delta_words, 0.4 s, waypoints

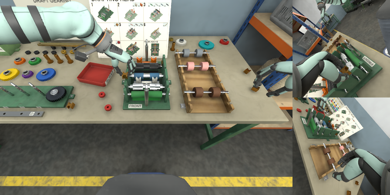R 348 271 216, 0 100 0, -42 0 91, 26, tips 13 20 105, 18 59 106, 3 59 105. L -83 325 334, 0 100 0, -100 0 1, 17, tips 13 -24 104, 17 -53 106, 3 -54 105. Base. Head 0 42. Camera 461, 0 83 56, 100 0 0

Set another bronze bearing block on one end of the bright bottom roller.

R right 0 tipaway 0t499500500i500500500m500499500 L left 1 down 4 away 2 tipnear 1 ccw 1 close 15t501489497i500508498m500503499 B500500500 E500499
